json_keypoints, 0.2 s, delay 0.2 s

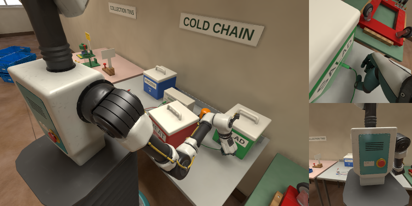R 494 -446 75, 33 26 -91, -25 -91 -34, 14, tips 17 26 107, 17 68 108, 6 44 74, -10 40 66, -22 39 59. Base. Camera -183 -416 771, 67 44 -60, 57 -82 4
{"arm": {"points": [454.6, -476.4, 184.3, 497.9, -430.0, 81.0, 489.5, -461.1, 69.3], "thumb": [17.2, 26.5, 106.5], "index": [17.2, 67.8, 107.7], "middle": [6.3, 43.6, 74.3], "ring": [-10.1, 40.2, 65.8], "little": [-21.5, 39.5, 59.3]}, "base": [0.0, 0.0, 0.000]}

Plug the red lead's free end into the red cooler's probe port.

{"arm": {"points": [465.0, -465.2, 223.4, 507.2, -426.2, 116.7, 499.9, -458.6, 107.5], "thumb": [17.3, 26.4, 106.5], "index": [17.1, 68.3, 107.5], "middle": [6.3, 43.7, 74.5], "ring": [-10.1, 40.3, 65.9], "little": [-21.4, 39.5, 58.7]}, "base": [0.1, 0.0, 0.000]}
